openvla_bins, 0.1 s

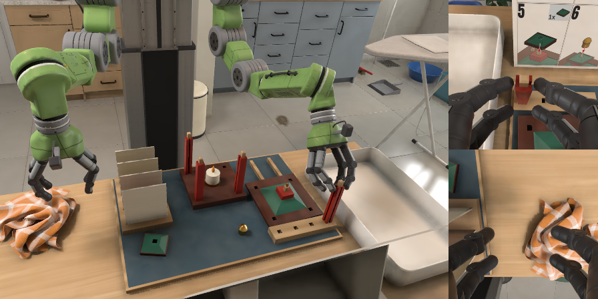R -332 77 745, -8 81 58, -93 14 -33, 62, tips 18 -39 147, 18 39 147, -18 39 146, -18 -39 147. L 264 85 847, 15 99 -4, -94 13 -32, 22, tips 18 19 146, 18 -19 147, -18 -19 147, -18 19 147. Base. Camera 679, 8 -81 -59

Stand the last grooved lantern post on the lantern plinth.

128 128 128 128 128 128 126 128 128 128 128 128 128 128 128 128 128 128 128 128 128 128 128 128 128 34 128 126 128 128 130 128 128 130 128 128 126 128 128 128 128
